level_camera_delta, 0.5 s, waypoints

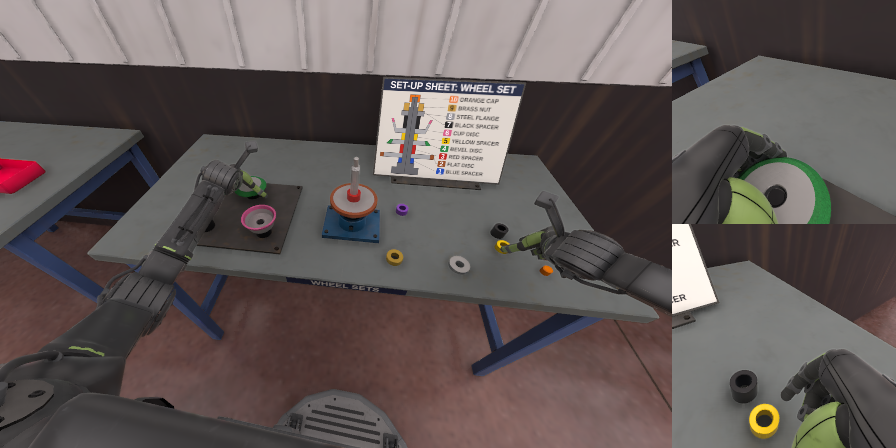R 446 487 372, -22 86 45, 90 1 43, 33, tips 15 14 124, 15 79 126, 6 44 74, -10 40 66, -21 39 59. L -266 503 620, 32 86 40, 71 6 -70, 91, tips 15 11 123, 21 -97 126, 4 -93 126, -12 -93 122, -28 -95 107. Base. Camera 1342, 0 74 67, 100 0 0

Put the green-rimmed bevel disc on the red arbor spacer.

R499499500500500500499t500500500i500500500m500500499r500500500l500500500 L499495500500500501485t499485503i499509501m500500500r500500500l500500500 B500500500
